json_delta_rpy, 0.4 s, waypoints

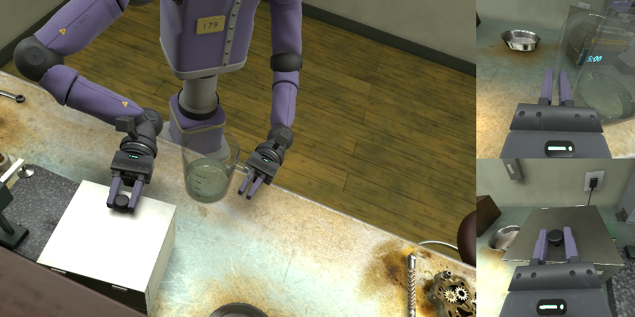R 396 -300 182, 87 -49 -4, -49 -87 0, 25. L 396 -44 84, 62 -78 -1, -78 -62 4, 10. Camera 754 -333 802, -49 34 -80, 39 91 15

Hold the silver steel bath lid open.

{"right": {"position": {"x": 0.3, "y": 1.3, "z": 0.0}, "rotation": {"roll": 0.0, "pitch": 0.0, "yaw": 0.1}, "grip": 0.00}, "left": {"position": {"x": 0.0, "y": 0.0, "z": 1.2}, "rotation": {"roll": -1.0, "pitch": 0.4, "yaw": 0.0}, "grip": 0.00}}
